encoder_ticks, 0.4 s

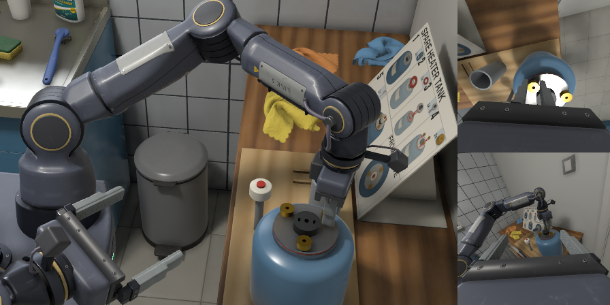R joints 5 -34 -12 143 67 56 81, 299 -138 1173, 63 77 -14, 74 -64 -21, 110. L joints 12 59 59 68 116 -92 27, 567 100 983, 0 0 -100, -29 -96 0, 24. Torso joints 504. Base. Camera 448 -664 1773, -6 75 -66, 100 10 2
2107,1659,1908,3674,2814,2682,2964,110,2184,2720,2725,2824,3370,1004,2360,24,504,0,0,2048

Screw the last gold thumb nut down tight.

2107,1659,1908,3674,2813,2682,2965,110,2180,2714,2709,2823,3383,1012,2467,39,504,0,0,2048
